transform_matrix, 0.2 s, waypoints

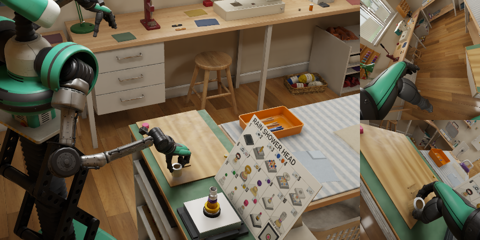R 239 -468 58, -1 0 -100, 99 -11 -1, 35, tips 16 21 125, 24 71 125, 6 72 126, -9 40 61, -20 39 55. L 453 88 404, 0 0 -100, -100 0 0, 96, tips 15 12 123, 21 -106 124, 4 -106 125, -13 -107 122, -28 -104 102. Base. Camera -844 -1313 1189, 66 50 -56, 61 -80 0
right matrix: 0.114 0.993 -0.006 0.239 0.993 -0.114 0.005 -0.468 0.004 -0.007 -1.000 0.058; gripper: 0.035; thumb: 0.016 0.021 0.125; index: 0.024 0.071 0.125; middle: 0.006 0.072 0.126; ring: -0.009 0.040 0.061; little: -0.020 0.039 0.055
left matrix: -0.001 -1.000 -0.002 0.453 -1.000 0.001 0.002 0.088 -0.002 0.002 -1.000 0.404; gripper: 0.096; thumb: 0.015 0.012 0.123; index: 0.021 -0.106 0.124; middle: 0.004 -0.106 0.125; ring: -0.013 -0.107 0.122; little: -0.028 -0.104 0.102
base: 0.000 0.000 0.000

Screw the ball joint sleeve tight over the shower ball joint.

right matrix: 0.035 0.999 -0.007 0.227 0.999 -0.035 0.004 -0.494 0.004 -0.007 -1.000 0.090; gripper: 0.020; thumb: 0.016 0.032 0.123; index: 0.024 0.066 0.124; middle: 0.006 0.067 0.124; ring: -0.010 0.040 0.059; little: -0.021 0.039 0.054
base: 0.000 0.000 -0.001
